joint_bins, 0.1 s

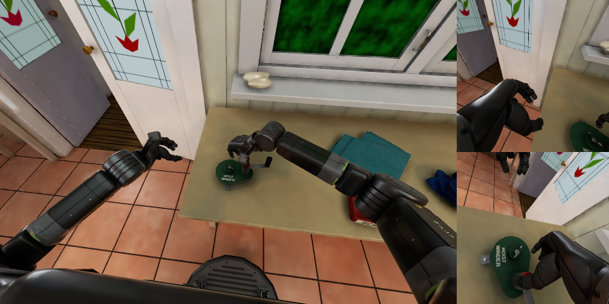R joints 56 19 -73 81 55 -53 4, 500 25 90, -1 0 -100, 59 81 -1, 43, tips 26 1 124, 15 75 126, 7 43 74, -10 41 66, -21 39 59. L joints 4 49 -20 125 15 -60 95, 451 246 165, 39 -51 -77, -79 -61 0, 43, tips 15 -18 124, 24 -76 125, 6 -75 125, -10 -40 66, -22 -39 60. Torso joints 335. Base. Head 7 51. Camera 71 10 680, 62 8 -78, 12 -99 0

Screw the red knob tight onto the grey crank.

127 132 129 131 130 128 126 47 128 131 128 128 128 128 128 128 128 128 128 128 128 128 128 128 128 128 128 128 128 128 114 128 128 128 128 128 128 128 128 128 128 128 128 128 128 128 128 128 128 128 128 128
